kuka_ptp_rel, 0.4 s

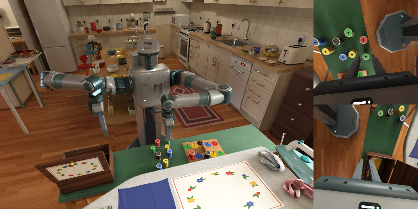R joints 143 63 -121 119 -62 95 -40, 455 -368 1036, 0 1 -100, 100 1 0, 20. L joints 96 17 -89 116 96 -90 2, 469 -2 871, 0 0 -100, -99 13 0, 43. Torso joints 570. Base. Camera 1237 -274 1633, -81 22 -54, 28 96 -3

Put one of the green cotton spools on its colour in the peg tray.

L: PTP_REL {A1 -2.49, A2 -0.04, A3 -1.95, A4 0.28, A5 -3.34, A6 1.35, A7 0.26}
